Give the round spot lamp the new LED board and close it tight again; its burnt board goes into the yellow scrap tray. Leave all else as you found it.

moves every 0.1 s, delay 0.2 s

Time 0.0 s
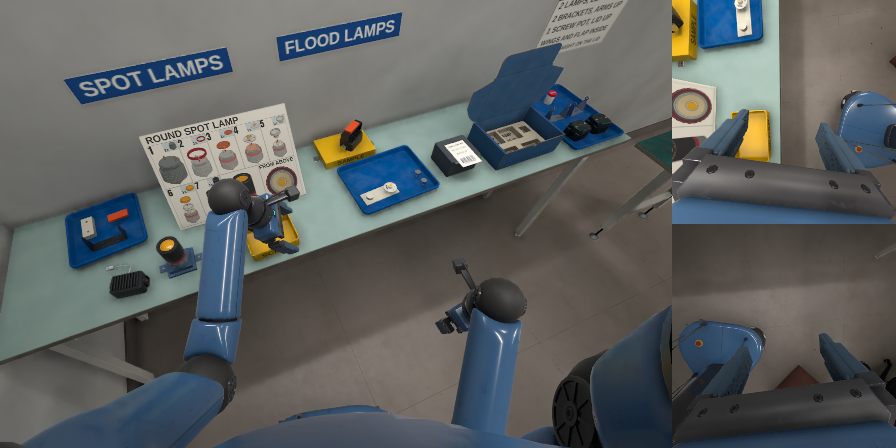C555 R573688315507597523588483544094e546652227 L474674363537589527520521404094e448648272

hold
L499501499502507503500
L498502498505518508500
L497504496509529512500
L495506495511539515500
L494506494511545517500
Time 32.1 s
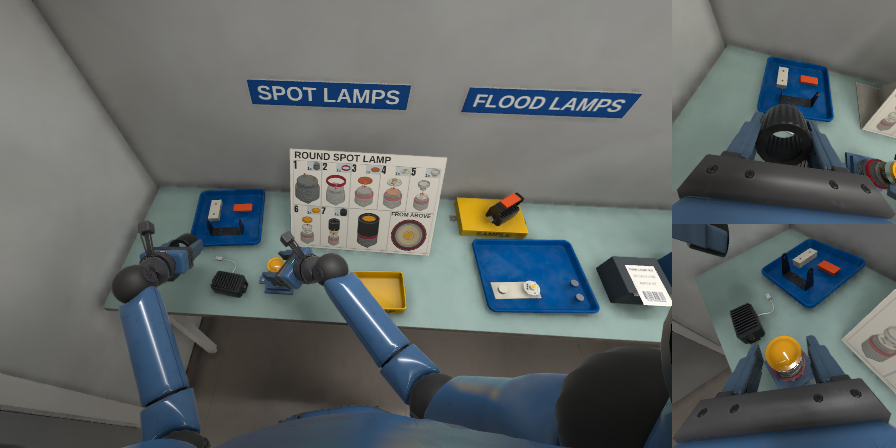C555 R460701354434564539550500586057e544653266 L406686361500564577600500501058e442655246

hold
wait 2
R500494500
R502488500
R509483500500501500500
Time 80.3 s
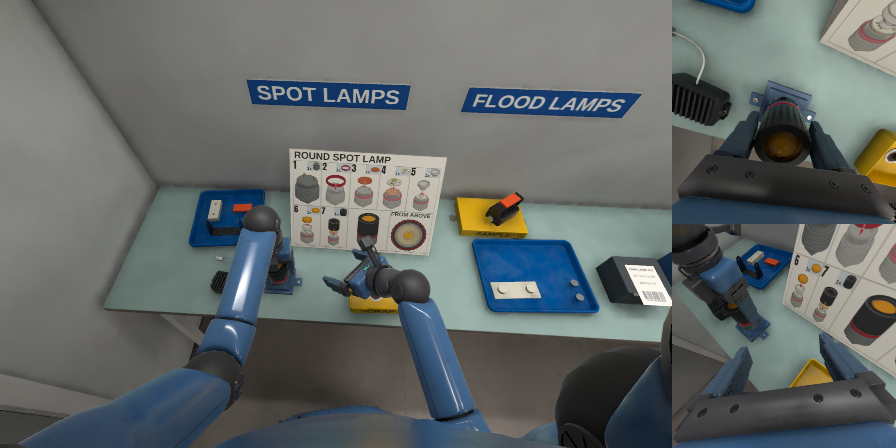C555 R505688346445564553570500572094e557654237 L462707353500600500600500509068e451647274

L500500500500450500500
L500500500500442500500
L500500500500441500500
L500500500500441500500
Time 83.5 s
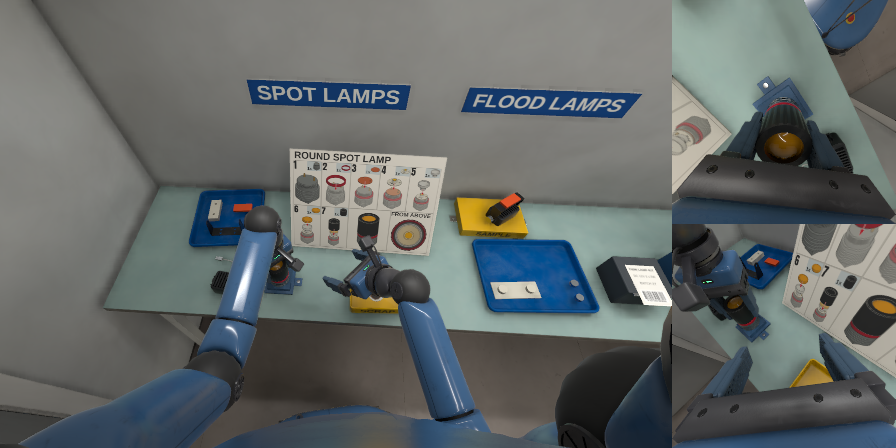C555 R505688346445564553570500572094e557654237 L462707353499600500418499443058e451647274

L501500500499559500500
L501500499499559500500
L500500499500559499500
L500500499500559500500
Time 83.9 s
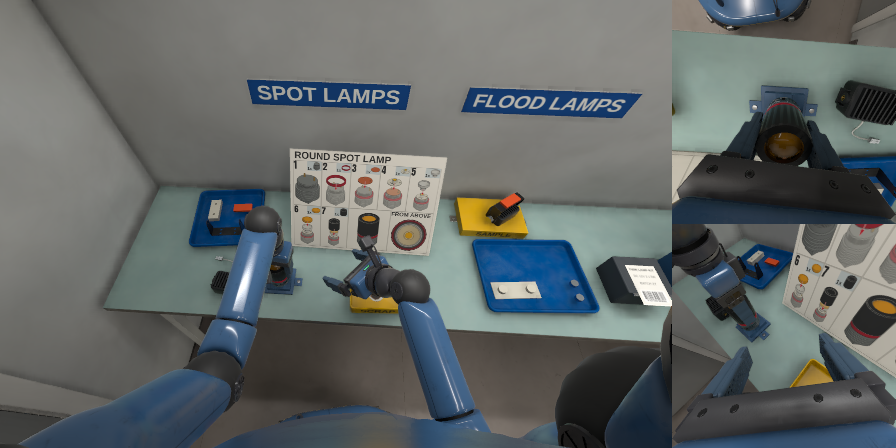C555 R505688346445564553570500572094e557654237 L462707353499600500404499529058e451648273

L501500499499559500500
L501500499499560500500
L501500499499560500500
L500500499500559500500
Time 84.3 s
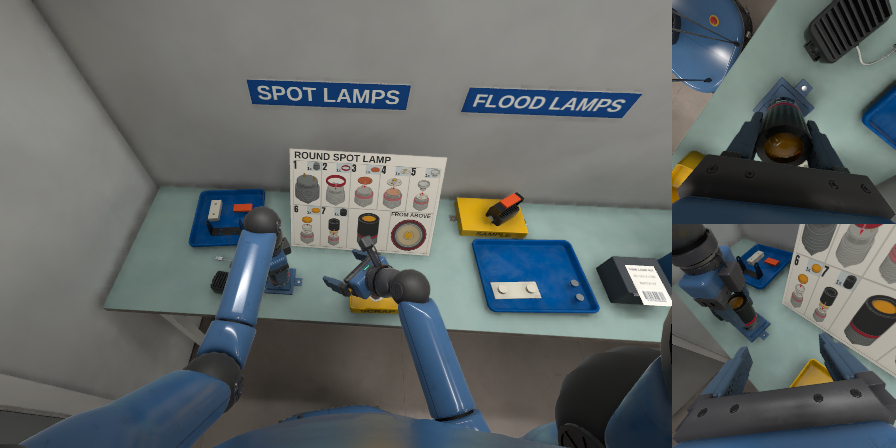C555 R505688346445564553570500572094e557654237 L462707353500600501463499593058e451648273

L500500499500559500500
L500500499499559500500
L500500499499559500500
L500500499500559500500
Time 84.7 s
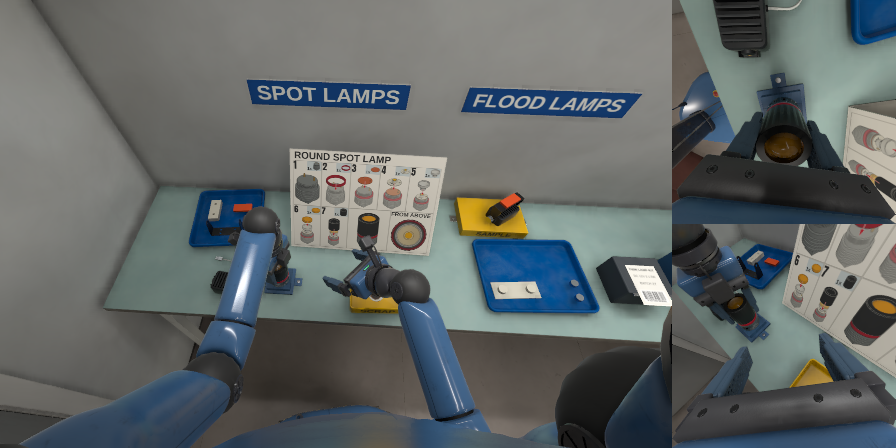C555 R505688346445564553570500572094e557654237 L462707353501600501550499586058e451648273

L500500499500556500510
L500500499500539500500
L500499499500520500500
L500499499500508500500
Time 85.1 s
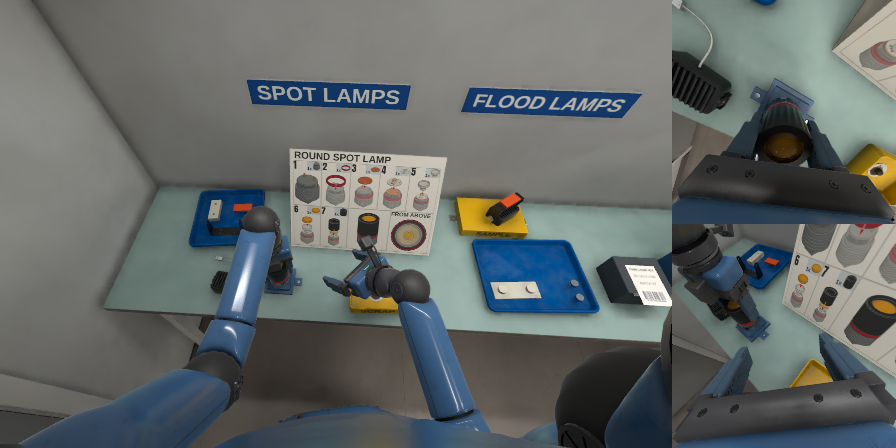C555 R505688346445564553570500572094e557654237 L462707353501600500598499520058e451648273

hold
L500500500
hold
hold
hold
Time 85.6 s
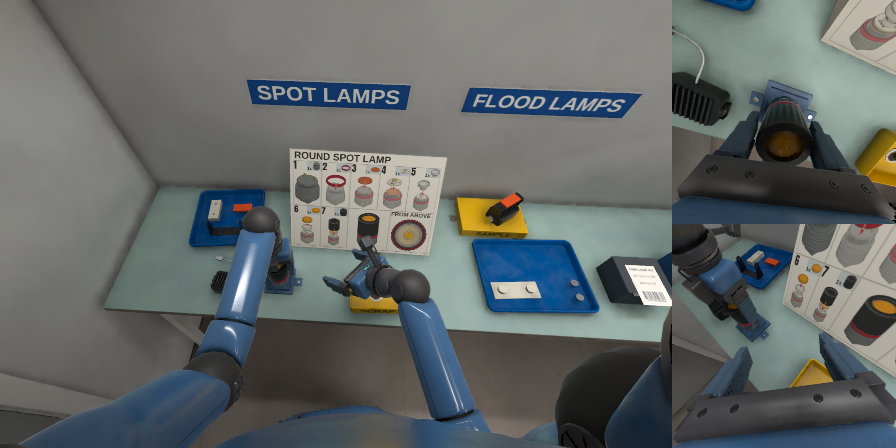C555 R505688346445564553570500572094e557654237 L462707352501600500600499509068e451648273

L500499500500477500500
L500499500500454500500
L500500500500446500500
L500500500500446500500
L500500500500446500500
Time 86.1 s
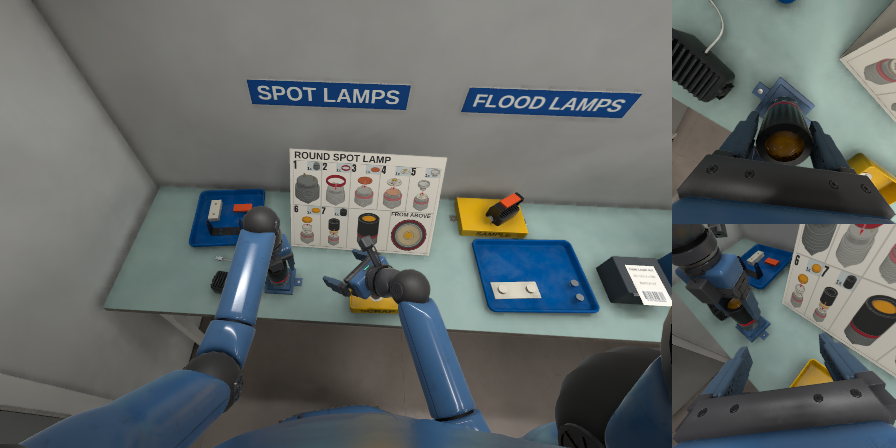C555 R505688346445564553570500572094e557654237 L462707352501600500586499551068e451648273

L500500500500445500500
L500500500500445500500
L500500500500446500500
L500500500500446500500
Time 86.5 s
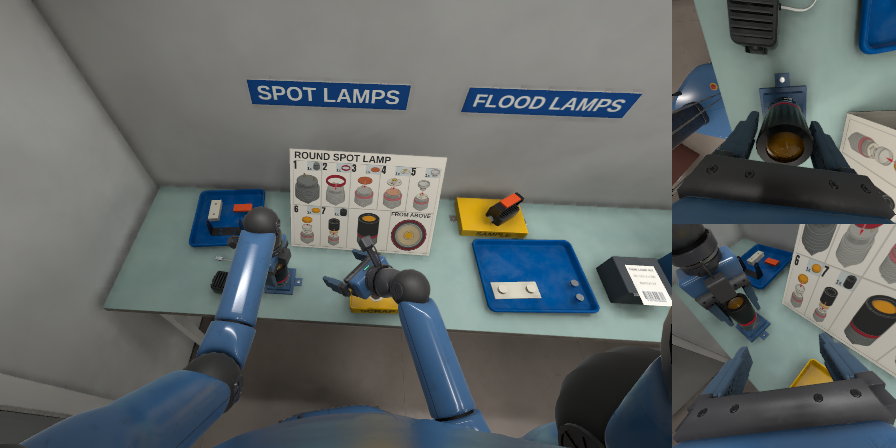C555 R505688346445564553570500572094e557654237 L462707353500600501520499598068e451648273

L500499500500445500500
L500499500500445500500
L500500500500446500500
L500500500500446500500
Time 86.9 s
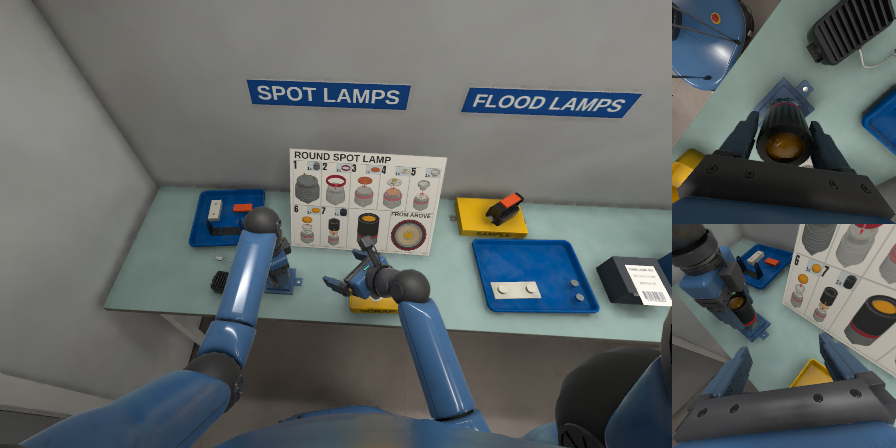C555 R505688346445564553570500572094e557654237 L462707353500600501441499581068e451648273

L500499500500446500500
L500499500500445499500
L500500499500445499500
L500500499500446500500
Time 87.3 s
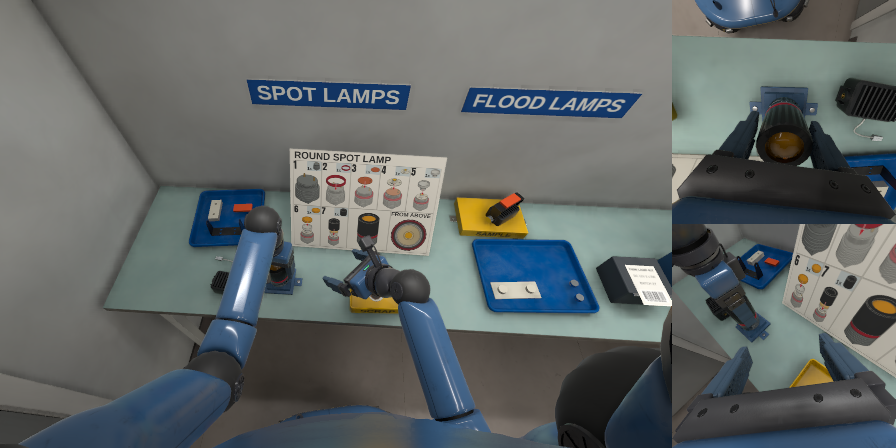C555 R505688346445564553570500572094e557654237 L462707353499600500401499512068e451648273

L500500500500446500500
L500500500500445500500
L500500500500445500500
L500500500500445500500
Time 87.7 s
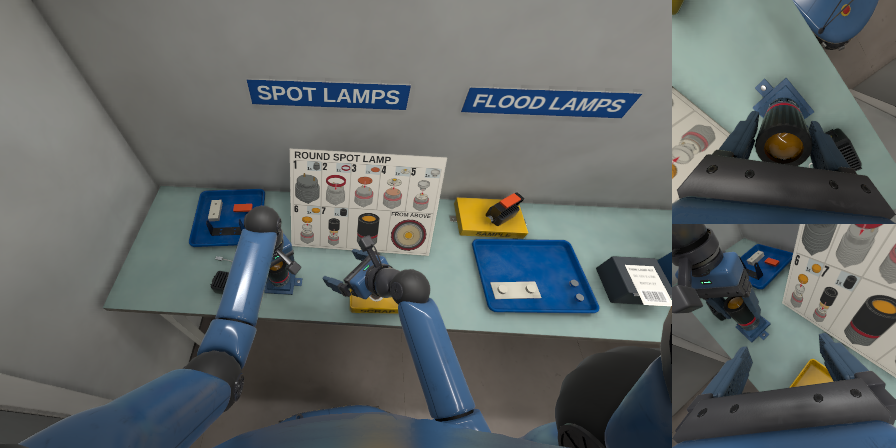C555 R505688346445564553570500572094e557654237 L462707353500600500424500435068e451648273

L500499500500446500500
L500499499500446500500
L500500500500449500500
L500500500500468500500
